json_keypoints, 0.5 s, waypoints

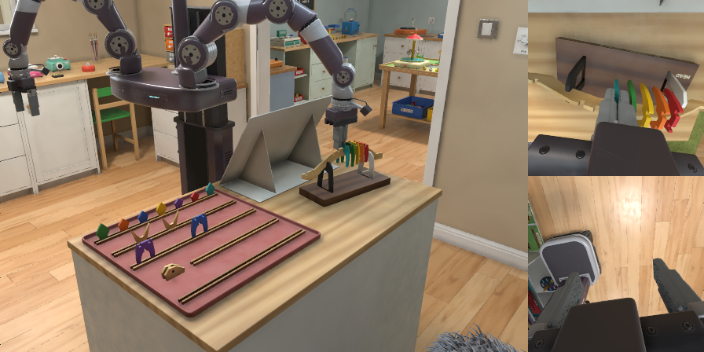R 321 -432 199, 0 0 -100, 0 -100 0, 94. L -121 617 153, 0 -1 -100, -95 32 0, 6. Base. Camera 1178 1270 650, -74 -54 -39, -59 81 0
{"right": {"points": [321.4, -432.2, 318.5, 321.3, -375.2, 198.5, 321.3, -489.2, 198.5]}, "left": {"points": [-121.0, 617.4, 272.8, -133.2, 620.6, 152.8, -108.9, 612.4, 152.8]}, "base": [0.0, 0.0, 0.000]}

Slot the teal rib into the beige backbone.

{"right": {"points": [321.5, -431.9, 318.6, 321.3, -374.9, 198.6, 321.3, -488.9, 198.6]}, "left": {"points": [-120.6, 617.2, 270.9, -140.0, 622.8, 150.9, -101.4, 609.9, 151.0]}, "base": [0.0, -0.1, 0.001]}
